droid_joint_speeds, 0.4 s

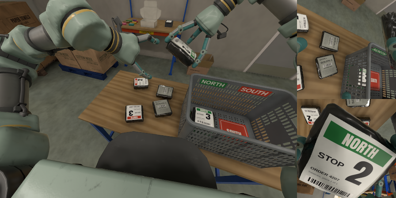R joints 106 29 -74 76 -97 110 36, 542 -72 1123, -1 52 -85, -96 23 16, 142, tips 0 -73 148, 72 40 145, -73 41 145. L joints 100 43 -66 134 -138 96 16, 478 80 1107, 66 -43 -62, 36 -55 76, 135, tips 0 76 147, 65 -37 147, -65 -38 147. Torso joints 281. Base. Camera 103 11 1311, 63 9 -77, 14 -99 0

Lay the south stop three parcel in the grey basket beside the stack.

[0.08, 0.23, -0.18, 0.32, -0.08, 0.11, -0.66, 0.10, 0.000, 0.000, 0.000, 0.000, 0.000, 0.000, -0.003, -0.002, 0.000, -0.21, 0.00, -0.09, -0.05, 0.07, 0.19, 0.32, 0.00, 0.000, 0.035, -0.020, 0.032, -0.020, -0.022, -0.032, -0.018, -0.022, 0.000, 0.000, 0.000, 0.000]
